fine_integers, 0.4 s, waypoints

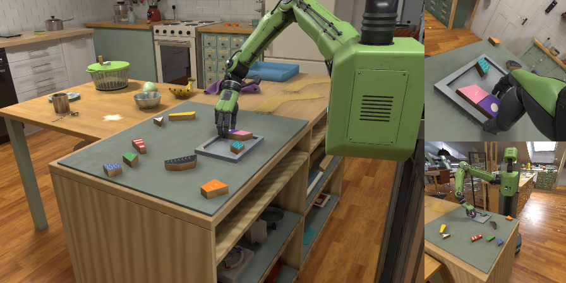R 442 -315 38, 1 1 -100, 18 98 1, 59, tips 15 8 125, 24 82 126, 6 82 126, -10 41 63. Base. Camera 162 830 516, 26 -88 -40, -96 -27 -3
44211,-31517,3780,2801,31156,110,5862,1493,830,12453,2412,8195,12571,622,8189,12587,-1020,4082,6338,0,0,0

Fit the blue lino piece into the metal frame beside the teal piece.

44211,-31517,3980,2809,31232,141,5523,1490,1128,12454,2410,8219,12572,618,8201,12584,-1022,4018,6616,-4,0,2
